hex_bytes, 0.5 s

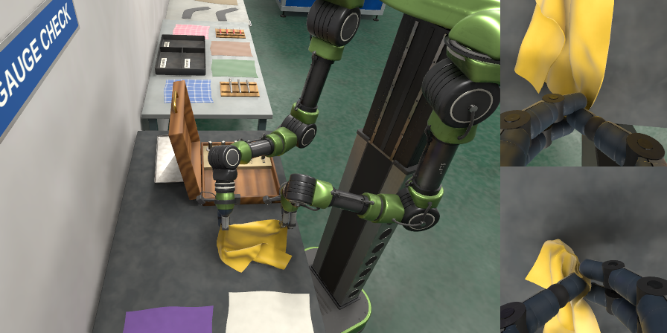R -19 891 719, 0 100 0, -12 0 99, 0, tips 0 -6 143, 12 5 145, -12 7 145. L 179 891 746, 0 100 1, -12 -1 99, 0, tips 0 -5 141, 12 -6 145, -12 -14 144. Base. Camera 1015, 5 66 75, 100 -7 0

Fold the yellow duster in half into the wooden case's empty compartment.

7F97FE5AB800800800FFF8008008008008008008008008007F98045B2800800800FFF800800800800800800800800800800800800
